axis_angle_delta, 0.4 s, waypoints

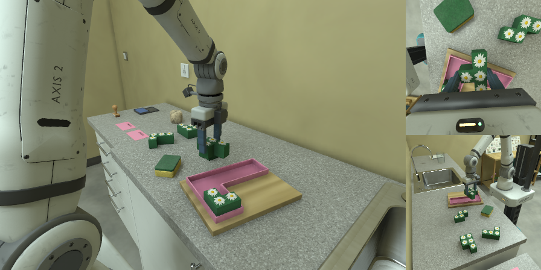R 490 76 123, 0 0 -100, 100 7 0, 60. Camera 55 -289 401, 68 61 -40, 67 -75 -1

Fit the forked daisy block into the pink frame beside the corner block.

position: -6.7 -6.6 -0.9; rotation: -0.01 0.00 -1.00 25.4; gripper: 5.7
